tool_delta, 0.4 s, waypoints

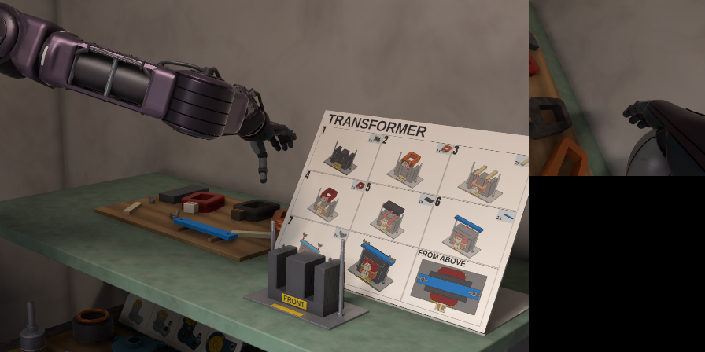R 19 309 1486, 31 92 24, 27 -33 91, 81, tips 13 -24 96, 18 102 96, 3 102 98, -11 103 94, -24 99 76. Base. Camera 454, 0 22 98, 100 -1 0

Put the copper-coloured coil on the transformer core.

R500527584539523511500t500500499m500500500l500501500 B500500500
